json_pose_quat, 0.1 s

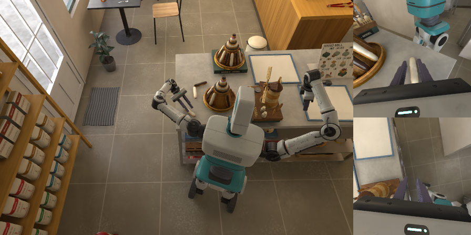R 381 -366 391, 1 -26 -97, -100 -4 0, 32. L 351 370 55, -34 -76 -56, -91 41 0, 37. Base. Camera -625 44 1565, 48 22 -85, 35 -94 -4
{"right": {"position": [0.381, -0.366, 0.391], "rotation": [0.090, 0.715, -0.687, 0.093], "gripper": 0.032}, "left": {"position": [0.351, 0.370, 0.055], "rotation": [0.393, 0.480, -0.742, 0.255], "gripper": 0.037}, "base": [0.000, 0.000, 0.000]}

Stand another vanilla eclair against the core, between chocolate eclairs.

{"left": {"position": [0.350, 0.369, 0.054], "rotation": [0.392, 0.482, -0.741, 0.255]}}
